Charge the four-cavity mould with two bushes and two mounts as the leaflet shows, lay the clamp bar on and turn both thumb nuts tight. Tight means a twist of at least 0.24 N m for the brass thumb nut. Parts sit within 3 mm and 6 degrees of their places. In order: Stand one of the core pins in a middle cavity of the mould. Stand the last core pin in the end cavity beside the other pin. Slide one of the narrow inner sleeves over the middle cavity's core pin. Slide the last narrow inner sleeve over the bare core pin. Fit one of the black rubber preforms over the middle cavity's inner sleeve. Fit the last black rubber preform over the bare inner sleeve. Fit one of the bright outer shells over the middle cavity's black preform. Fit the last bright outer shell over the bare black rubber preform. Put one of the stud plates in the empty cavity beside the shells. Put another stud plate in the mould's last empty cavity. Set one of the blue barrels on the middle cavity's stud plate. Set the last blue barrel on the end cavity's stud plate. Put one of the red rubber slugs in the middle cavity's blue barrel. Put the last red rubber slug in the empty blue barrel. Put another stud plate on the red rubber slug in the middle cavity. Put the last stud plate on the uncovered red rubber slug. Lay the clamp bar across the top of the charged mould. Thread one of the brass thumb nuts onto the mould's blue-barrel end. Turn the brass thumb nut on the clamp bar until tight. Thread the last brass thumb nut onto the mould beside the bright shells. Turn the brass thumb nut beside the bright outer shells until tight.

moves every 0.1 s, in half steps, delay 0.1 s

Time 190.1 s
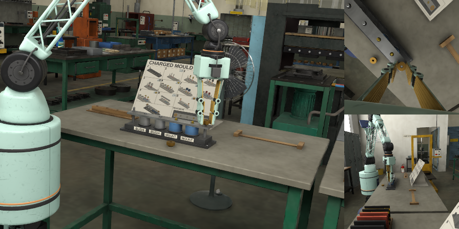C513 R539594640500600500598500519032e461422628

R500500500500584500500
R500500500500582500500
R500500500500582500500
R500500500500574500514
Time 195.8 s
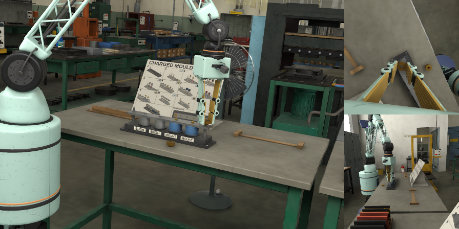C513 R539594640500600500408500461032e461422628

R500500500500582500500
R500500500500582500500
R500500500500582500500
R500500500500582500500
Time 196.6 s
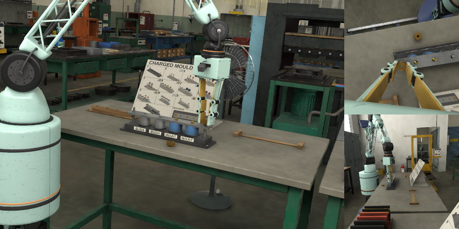C513 R539595640500600500433500574032e461422628

R500500500500582500500
R500500500500582500500
R500500500500582500500
R500500500500584500500
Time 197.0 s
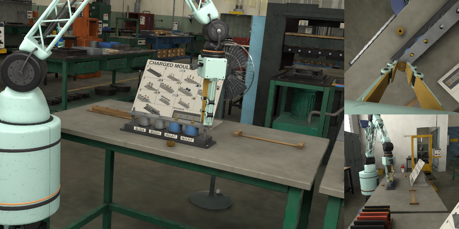C513 R539595640500600500488500599032e461422628

R500500500500582500500
R500500500500582500500
R500500500500582500500
R500500500500582500500
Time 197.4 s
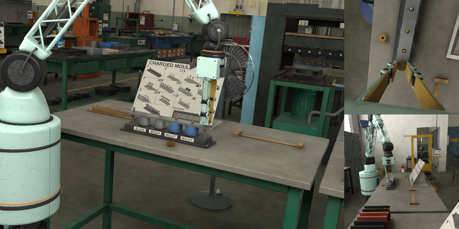C513 R539595640500600500548500588032e461422628

R500500500500582500500
R500500500500584500500
R500500500500584500500
R500500500500582500500
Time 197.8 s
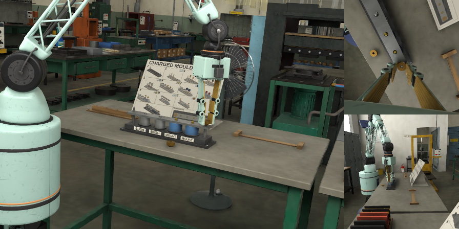C513 R539595640500600500590500543032e461422628

R500500500500582500500
R500500500500582500500
R500500500500582500500
R500500500500584500500
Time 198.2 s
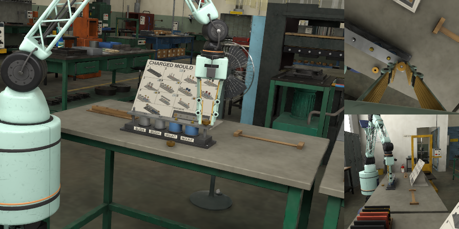C513 R539595640500600500599500483032e461422628

R500500500500584500500
R500500500500568500514
R500500500500534500510
hold
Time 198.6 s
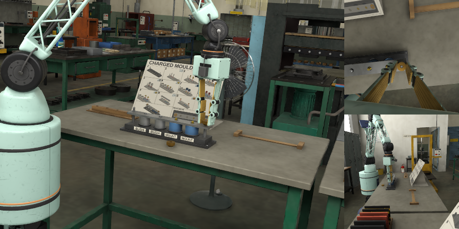C513 R539595640500600500573500432032e461422628

hold
hold
hold
hold
